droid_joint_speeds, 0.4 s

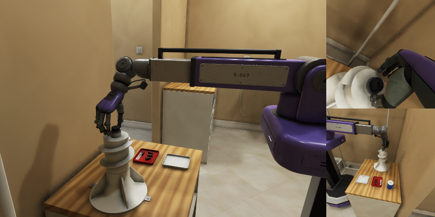R joints -2 90 123 33 -81 -77, 664 124 288, -1 -6 -100, 23 97 -6, 48, tips 10 15 122, 21 78 123, 4 78 123, -12 79 120, -28 80 107. Torso joints 700. Camera 303 724 584, 27 -91 -30, -96 -29 2

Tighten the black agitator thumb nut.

[0.06, -0.01, -0.011, 0.10, 0.00, -0.07, 0.50, 0.005, 0.017, -0.001, 0.000, 0.000, 0.000, 0.000, 0.000, 0.000, 0.000, 0.000, 0.000, 0.000, 0.000, 0.000, 0.000]
